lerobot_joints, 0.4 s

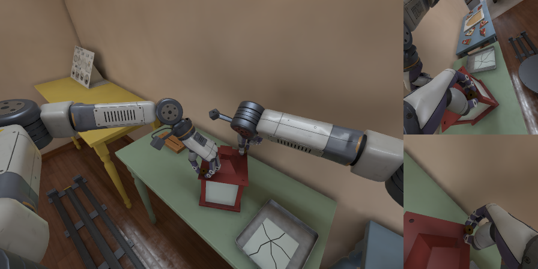R joints 91 7 -94 83 55 -82 87, 614 57 971, 0 0 -100, 99 -13 0, 17, tips 15 30 124, 24 62 125, 6 63 125, -10 42 57, -22 41 52. L joints 92 58 -96 111 114 -56 -43, 466 158 970, 0 0 -100, -5 100 0, 15, tips 16 -32 123, 24 -62 124, 6 -63 124, -10 -43 56, -22 -42 51. Torso joints 683. Base. Camera 129 32 1407, 73 28 -62, 36 -93 0
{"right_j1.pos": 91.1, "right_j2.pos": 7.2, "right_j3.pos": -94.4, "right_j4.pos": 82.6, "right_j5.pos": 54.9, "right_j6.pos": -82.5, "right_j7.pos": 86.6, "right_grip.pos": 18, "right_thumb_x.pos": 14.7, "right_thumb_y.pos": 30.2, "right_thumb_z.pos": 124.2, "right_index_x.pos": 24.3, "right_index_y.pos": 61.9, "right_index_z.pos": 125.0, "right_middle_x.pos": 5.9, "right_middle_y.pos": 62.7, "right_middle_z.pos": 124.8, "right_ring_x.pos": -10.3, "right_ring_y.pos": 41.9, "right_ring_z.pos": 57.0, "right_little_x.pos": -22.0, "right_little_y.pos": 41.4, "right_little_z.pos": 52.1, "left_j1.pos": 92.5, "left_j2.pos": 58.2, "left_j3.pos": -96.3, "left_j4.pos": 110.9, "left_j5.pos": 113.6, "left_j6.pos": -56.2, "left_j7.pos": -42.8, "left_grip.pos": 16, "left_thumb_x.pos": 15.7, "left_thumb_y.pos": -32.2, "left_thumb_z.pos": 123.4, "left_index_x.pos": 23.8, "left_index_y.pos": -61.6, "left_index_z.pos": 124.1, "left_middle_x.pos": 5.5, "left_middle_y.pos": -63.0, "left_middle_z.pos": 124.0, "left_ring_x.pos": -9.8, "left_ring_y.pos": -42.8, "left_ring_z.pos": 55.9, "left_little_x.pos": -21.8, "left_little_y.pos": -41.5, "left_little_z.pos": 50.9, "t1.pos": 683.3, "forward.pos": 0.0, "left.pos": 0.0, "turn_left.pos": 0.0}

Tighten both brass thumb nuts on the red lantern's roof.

{"right_j1.pos": 89.5, "right_j2.pos": -4.8, "right_j3.pos": -92.8, "right_j4.pos": 66.2, "right_j5.pos": 56.8, "right_j6.pos": -103.2, "right_j7.pos": 112.7, "right_grip.pos": 1, "right_thumb_x.pos": 17.3, "right_thumb_y.pos": 45.9, "right_thumb_z.pos": 119.3, "right_index_x.pos": 22.2, "right_index_y.pos": 53.7, "right_index_z.pos": 122.9, "right_middle_x.pos": 5.9, "right_middle_y.pos": 56.4, "right_middle_z.pos": 122.7, "right_ring_x.pos": -10.1, "right_ring_y.pos": 43.4, "right_ring_z.pos": 55.7, "right_little_x.pos": -21.3, "right_little_y.pos": 40.9, "right_little_z.pos": 51.7, "left_j1.pos": 88.6, "left_j2.pos": 47.4, "left_j3.pos": -91.4, "left_j4.pos": 96.7, "left_j5.pos": 125.0, "left_j6.pos": -79.5, "left_j7.pos": -79.4, "left_grip.pos": 1, "left_thumb_x.pos": 14.6, "left_thumb_y.pos": -56.2, "left_thumb_z.pos": 113.7, "left_index_x.pos": 22.2, "left_index_y.pos": -51.2, "left_index_z.pos": 120.4, "left_middle_x.pos": 5.7, "left_middle_y.pos": -50.8, "left_middle_z.pos": 119.3, "left_ring_x.pos": -9.9, "left_ring_y.pos": -43.3, "left_ring_z.pos": 55.7, "left_little_x.pos": -21.4, "left_little_y.pos": -41.5, "left_little_z.pos": 50.9, "t1.pos": 685.5, "forward.pos": 0.0, "left.pos": 0.2, "turn_left.pos": 0.0}
